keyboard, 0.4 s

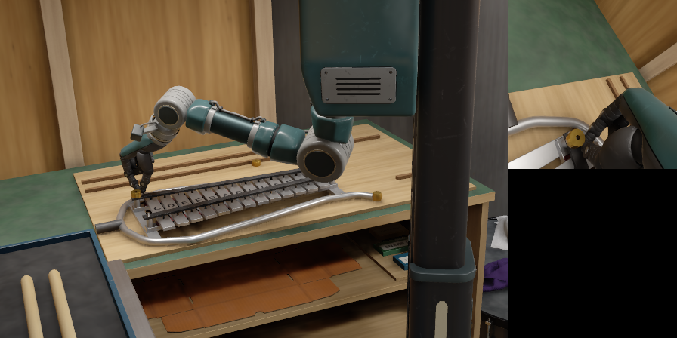R -282 626 1515, -1 100 1, -84 -2 53, 0, tips 15 42 122, 17 51 123, 7 45 62, -10 43 56, -22 42 51. Base. Camera 692, -2 37 93, 100 5 0

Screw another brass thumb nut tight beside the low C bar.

> d1 w1 thumb -2 -14 5 index -3 15 7 middle 0 -1 5 ring 0 0 2 little 0 0 2
